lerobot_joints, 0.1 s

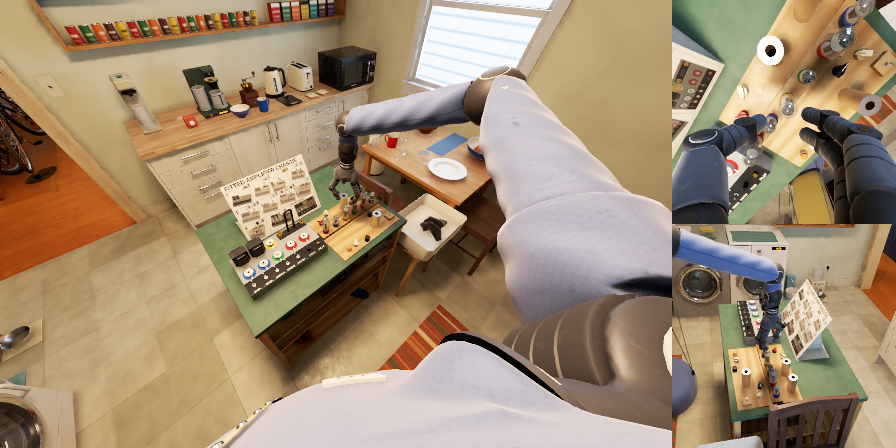R joints 94 35 -117 80 -65 7 -101, 889 -290 1014, 0 1 -100, -54 -84 0, 44, tips 0 -34 177, 15 32 178, -15 33 178. Torso joints 921. Base. Head -17 49. Camera 149 -15 1737, 62 -20 -76, -29 -96 1
{"j1.pos": 93.9, "j2.pos": 35.0, "j3.pos": -116.8, "j4.pos": 80.1, "j5.pos": -65.4, "j6.pos": 7.2, "j7.pos": -101.3, "grip.pos": 29, "thumb_x.pos": 0.0, "thumb_y.pos": -33.7, "thumb_z.pos": 176.5, "index_x.pos": 15.2, "index_y.pos": 32.0, "index_z.pos": 178.0, "middle_x.pos": -15.2, "middle_y.pos": 32.6, "middle_z.pos": 178.3, "t1.pos": 921.3, "forward.pos": 0.0, "left.pos": 0.0, "turn_left.pos": 0.0, "pan.pos": -16.9, "tilt.pos": 48.5}

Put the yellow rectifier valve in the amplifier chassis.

{"j1.pos": 94.2, "j2.pos": 35.3, "j3.pos": -117.4, "j4.pos": 80.0, "j5.pos": -65.1, "j6.pos": 7.5, "j7.pos": -104.5, "grip.pos": 29, "thumb_x.pos": 0.0, "thumb_y.pos": -33.8, "thumb_z.pos": 176.6, "index_x.pos": 15.2, "index_y.pos": 32.7, "index_z.pos": 178.0, "middle_x.pos": -15.2, "middle_y.pos": 32.7, "middle_z.pos": 178.3, "t1.pos": 921.3, "forward.pos": 0.0, "left.pos": 0.0, "turn_left.pos": 0.0, "pan.pos": -16.9, "tilt.pos": 48.5}
